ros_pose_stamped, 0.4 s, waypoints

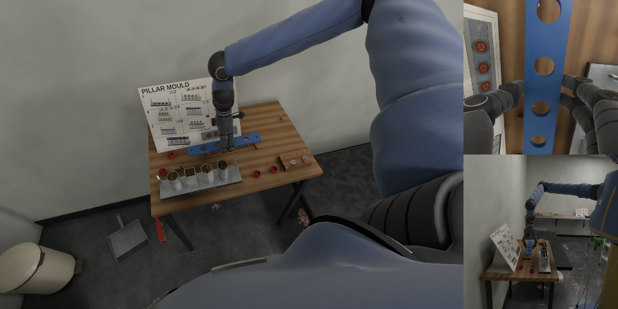R 676 -225 85, 2 1 -100, -99 12 -2, 46, tips 0 -32 182, 15 37 183, -15 36 183. Head -22 53. Camera 125 -36 783, 55 -22 -81, -38 -92 0
pose: {position: {x: 0.6764, y: -0.2255, z: 0.0847}, orientation: {x: -0.663, y: 0.749, z: -0.002, w: 0.009}}
gripper: {position: 0.0464}
thumb: {thumb_x: 0.0000, thumb_y: -0.0325, thumb_z: 0.1820}
index: {index_x: 0.0152, index_y: 0.0365, index_z: 0.1829}
middle: {middle_x: -0.0152, middle_y: 0.0364, middle_z: 0.1827}
head: {pan: -0.390, tilt: 0.932}

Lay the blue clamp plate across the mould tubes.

pose: {position: {x: 0.6273, y: -0.1096, z: 0.1706}, orientation: {x: -0.657, y: 0.754, z: -0.004, w: 0.007}}
gripper: {position: 0.0315}
thumb: {thumb_x: 0.0000, thumb_y: -0.0141, thumb_z: 0.1778}
index: {index_x: 0.0152, index_y: 0.0218, index_z: 0.1803}
middle: {middle_x: -0.0152, middle_y: 0.0208, middle_z: 0.1799}
